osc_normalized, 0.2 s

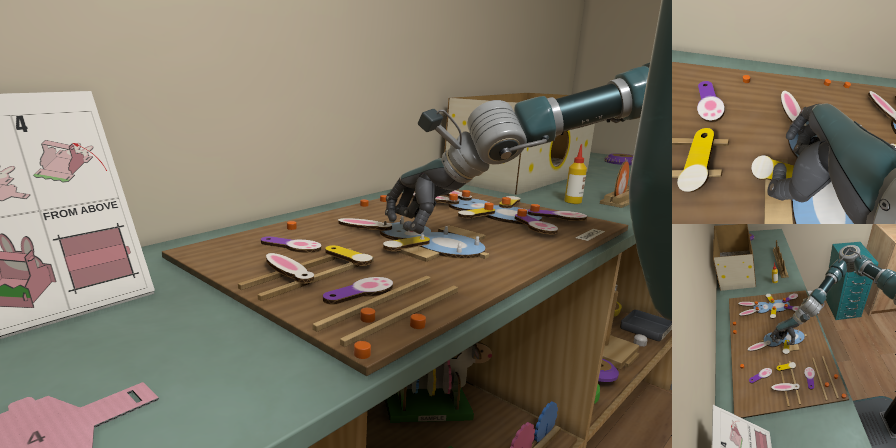R 553 -243 44, 17 39 -91, 93 -37 2, 22, tips 16 21 107, 17 72 107, 6 44 73, -10 41 63, -22 39 58. Base. Camera 19 417 312, 69 -66 -30, -69 -72 1

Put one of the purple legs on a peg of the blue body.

[0.239, 0.220, 0.031, -0.040, 0.020, -0.316, 0.53, 0.000, 0.000, 0.000, 0.000, 0.000, 0.000, 0.000, 0.000, 0.000, 0.000, -0.001, 0.008, 0.006, -0.001, 0.008, 0.000, 0.000, 0.000]
